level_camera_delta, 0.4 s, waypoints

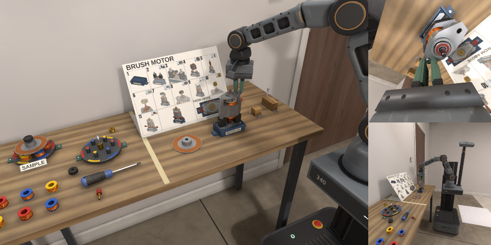R 181 460 908, 1 100 -1, -96 2 27, 10. Base. Camera 634, -3 56 83, 100 6 0

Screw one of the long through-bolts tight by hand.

R502500499501525500490 B500500500
